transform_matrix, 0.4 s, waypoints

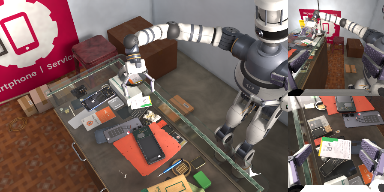R 563 -244 50, 30 61 -73, 94 -34 9, 110. L 271 135 196, 7 -98 -19, -100 -8 4, 120. Camera 989 460 923, -36 -57 -74, -80 59 -6
right matrix: 0.191 0.935 0.298 0.563 0.711 -0.341 0.615 -0.244 0.677 0.094 -0.730 0.050; gripper: 0.110
left matrix: 0.054 -0.996 0.075 0.271 -0.182 -0.084 -0.980 0.135 0.982 0.039 -0.186 0.196; gripper: 0.120

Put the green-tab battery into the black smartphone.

right matrix: 0.192 0.935 0.299 0.564 0.711 -0.342 0.614 -0.244 0.676 0.095 -0.731 0.019; gripper: 0.105
left matrix: 0.054 -0.996 0.075 0.271 -0.182 -0.083 -0.980 0.135 0.982 0.039 -0.186 0.196
